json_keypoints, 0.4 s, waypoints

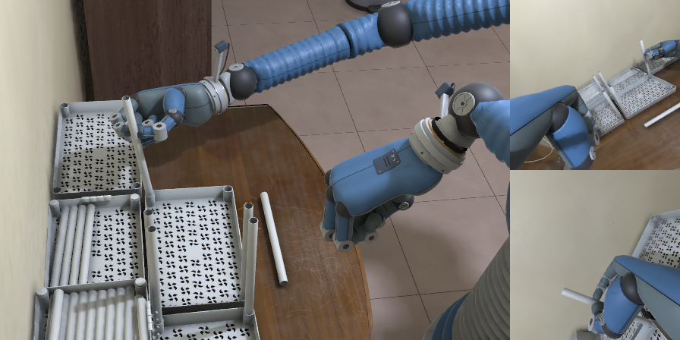R 1008 -222 883, 44 89 9, 87 -40 -27, 0, tips 26 56 175, 33 90 179, 11 72 101, -19 69 90. L 647 220 994, 0 0 -100, -100 0 0, 0, tips 37 -70 129, 32 -76 198, 10 -70 120, -18 -65 106. Camera 989 1123 1978, -13 -73 -67, -99 15 4
{"right": {"points": [954.8, -329.6, 872.6, 998.8, -218.2, 885.6, 1016.2, -226.3, 880.2], "thumb": [26.4, 56.4, 175.0], "index": [32.9, 89.6, 178.5], "middle": [10.8, 71.8, 100.9], "ring": [-18.6, 68.6, 90.2]}, "left": {"points": [647.0, 220.7, 1114.0, 636.9, 220.2, 994.0, 656.9, 220.2, 994.0], "thumb": [37.1, -69.8, 128.9], "index": [31.9, -76.4, 198.3], "middle": [10.3, -70.2, 119.9], "ring": [-18.3, -64.6, 106.2]}}

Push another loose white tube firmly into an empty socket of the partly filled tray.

{"right": {"points": [932.7, -322.9, 871.5, 975.3, -211.1, 885.2, 993.3, -219.4, 882.6], "thumb": [27.8, 69.6, 169.0], "index": [35.9, 73.7, 169.6], "middle": [10.8, 71.8, 101.3], "ring": [-18.5, 67.8, 90.5]}, "left": {"points": [647.1, 220.0, 1113.9, 637.1, 219.7, 994.0, 657.1, 219.7, 993.9], "thumb": [37.7, -70.4, 128.4], "index": [32.0, -76.5, 197.9], "middle": [10.6, -69.9, 119.5], "ring": [-18.3, -64.6, 106.1]}}
